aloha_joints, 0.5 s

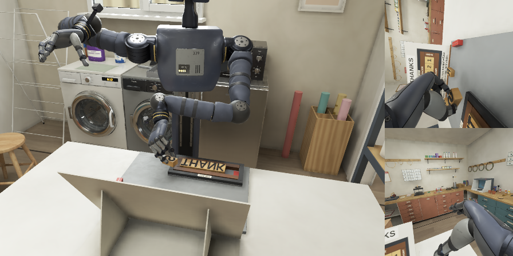R joints 63 111 -38 141 -127 61 -64, 442 -404 432, 74 21 -64, 51 -80 33, 96, tips 15 -12 123, 21 106 124, 4 106 125, -13 107 122, -28 104 102. L joints 55 -4 -87 96 1 -104 34, 473 -93 86, 39 54 -74, -81 59 1, 15, tips 15 -25 124, 15 -64 125, 7 -45 63, -10 -42 56, -22 -42 51. Torso joints 757. Base. Camera 1309 -81 627, -89 8 -45, 7 100 3
[0.954, -0.074, -1.519, 1.672, 0.019, -1.823, 0.594, 0.15, 0.015, -0.025, 0.124, 0.015, -0.064, 0.125, 0.007, -0.045, 0.063, -0.010, -0.042, 0.056, -0.022, -0.042, 0.051, 1.094, 1.936, -0.668, 2.466, -2.220, 1.070, -1.115, 1.00, 0.015, -0.012, 0.123, 0.021, 0.106, 0.124, 0.004, 0.106, 0.125, -0.013, 0.107, 0.122, -0.028, 0.104, 0.102, 0.757, 0.000, 0.000, 0.000]

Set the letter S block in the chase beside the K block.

[1.139, -0.099, -1.652, 1.590, 0.293, -1.999, 0.959, 0.00, 0.017, -0.045, 0.118, 0.018, -0.045, 0.119, 0.007, -0.045, 0.063, -0.010, -0.042, 0.056, -0.021, -0.041, 0.051, 1.095, 1.936, -0.667, 2.466, -2.218, 1.070, -1.117, 1.00, 0.015, -0.012, 0.123, 0.021, 0.106, 0.124, 0.004, 0.106, 0.125, -0.013, 0.107, 0.122, -0.028, 0.104, 0.102, 0.757, 0.000, 0.000, 0.000]
